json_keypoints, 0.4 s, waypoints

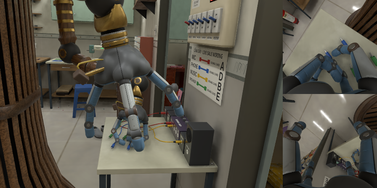R 398 -459 1048, 25 0 -97, 1 100 0, 195, tips 0 -110 179, 109 0 179, 0 109 179, -109 0 179. L 403 -113 791, -19 -47 -86, -97 19 11, 22, tips 0 21 163, -27 0 110, 0 -21 163, 14 0 140. Base. Camera 356 -945 1248, 11 96 -26, 99 -10 4
{"right": {"points": [367.6, -458.8, 1164.3, 397.3, -566.3, 1047.8, 398.7, -350.9, 1048.5], "thumb": [0.0, -109.6, 178.9], "index": [109.4, 0.0, 179.0], "middle": [0.0, 109.4, 179.0], "ring": [-109.4, 0.0, 179.0]}, "left": {"points": [426.3, -56.9, 894.0, 382.6, -109.2, 793.1, 423.5, -117.4, 788.3], "thumb": [0.0, 21.0, 162.7], "index": [-26.7, -0.1, 110.3], "middle": [-0.1, -20.6, 162.7], "ring": [14.2, 0.0, 139.7]}, "base": [0.0, 0.0, 0.000]}

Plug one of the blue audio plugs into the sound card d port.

{"right": {"points": [367.5, -458.8, 1164.2, 397.2, -566.4, 1047.8, 398.6, -351.0, 1048.5]}, "left": {"points": [426.4, -58.7, 886.9, 382.6, -110.9, 785.9, 423.4, -119.0, 781.1], "thumb": [0.0, 21.2, 162.6], "index": [-25.8, -0.1, 113.8], "middle": [0.0, -20.8, 162.9], "ring": [21.3, 0.0, 128.2]}, "base": [0.2, 0.0, 0.000]}
